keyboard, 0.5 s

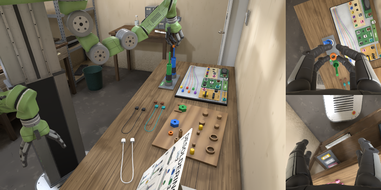R -414 586 555, 0 100 0, 78 0 63, 126, tips 18 -74 147, 18 74 147, -18 74 147, -18 -74 147. L 196 359 1230, 22 94 26, 75 0 -66, 8, tips 19 13 145, 18 -11 144, -18 -15 147, -18 16 146. Base. Camera 1427, -1 51 86, 100 3 0

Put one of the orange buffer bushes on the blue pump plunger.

L> d7 f4 w43 x8 index 0 1 0 middle 0 1 -1 ring 0 -1 -1
